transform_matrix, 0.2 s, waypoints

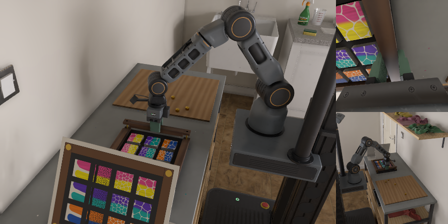R 479 155 59, 0 0 -100, 1 -100 0, 25. Base. Camera 221 1071 737, 19 -82 -54, -97 -25 4
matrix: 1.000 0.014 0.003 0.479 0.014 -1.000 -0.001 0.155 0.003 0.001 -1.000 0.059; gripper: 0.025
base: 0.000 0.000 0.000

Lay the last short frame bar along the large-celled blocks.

matrix: 1.000 0.007 0.002 0.479 0.007 -1.000 -0.001 0.155 0.002 0.001 -1.000 0.053; gripper: 0.000
